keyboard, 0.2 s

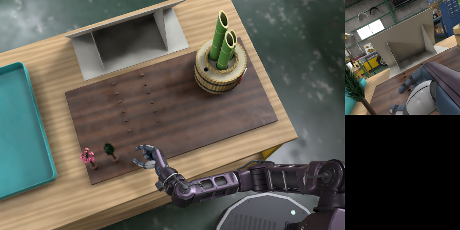R -103 1235 273, -91 36 21, 19 -8 98, 12, tips 12 22 104, 13 57 105, 6 37 62, -8 34 55, -18 33 50. Base. Camera 1354, 1 95 31, 100 -1 0

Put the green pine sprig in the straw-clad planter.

> a12 s8 k2 e4 j1 x1
